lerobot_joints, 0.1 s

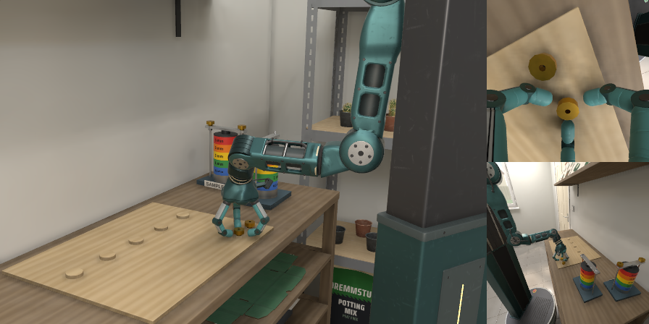R joints -43 -3 94 -37 -76 -110, 350 162 10, 0 0 -100, -92 39 0, 45, tips 0 -31 136, 26 15 137, -26 15 136. Torso joints 839. Base. Camera -692 769 509, 83 -49 -25, -50 -86 2
{"j1.pos": -43.0, "j2.pos": -3.0, "j3.pos": 94.3, "j4.pos": -37.4, "j5.pos": -75.8, "j6.pos": -109.5, "grip.pos": 30, "thumb_x.pos": 0.0, "thumb_y.pos": -30.7, "thumb_z.pos": 136.5, "index_x.pos": 26.5, "index_y.pos": 15.3, "index_z.pos": 136.8, "middle_x.pos": -26.3, "middle_y.pos": 15.2, "middle_z.pos": 136.2, "t1.pos": 838.6, "forward.pos": 0.0, "left.pos": 0.0, "turn_left.pos": 0.0}

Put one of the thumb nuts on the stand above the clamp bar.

{"j1.pos": -43.0, "j2.pos": -3.1, "j3.pos": 94.3, "j4.pos": -37.4, "j5.pos": -75.8, "j6.pos": -109.6, "grip.pos": 16, "thumb_x.pos": 0.0, "thumb_y.pos": -19.4, "thumb_z.pos": 136.5, "index_x.pos": 15.7, "index_y.pos": 9.1, "index_z.pos": 136.8, "middle_x.pos": -16.5, "middle_y.pos": 9.5, "middle_z.pos": 136.2, "t1.pos": 838.6, "forward.pos": -0.3, "left.pos": 0.0, "turn_left.pos": 0.0}
